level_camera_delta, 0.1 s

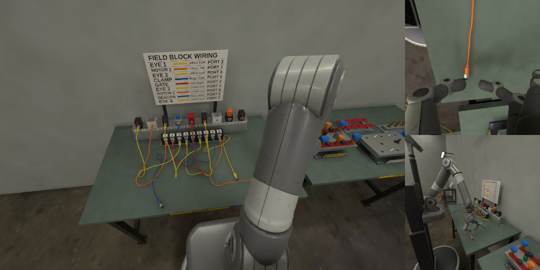R 398 737 416, 4 99 13, -6 -13 99, 24, tips 0 -25 158, 30 124 157, 0 23 160, -30 124 157. Base. Head -8 47. Camera 815, 0 73 68, 100 0 0

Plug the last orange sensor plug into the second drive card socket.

R505503496499502499499t500500500i500500500m500500500r500500501 B500500500
